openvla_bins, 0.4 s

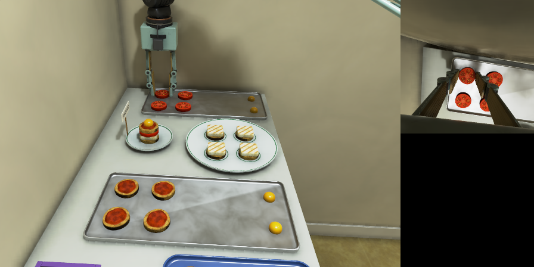R -146 -169 1134, -3 83 55, 100 3 1, 55. Camera 521, 3 -83 -55

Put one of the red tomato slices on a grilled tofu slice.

148 118 92 128 128 128 80
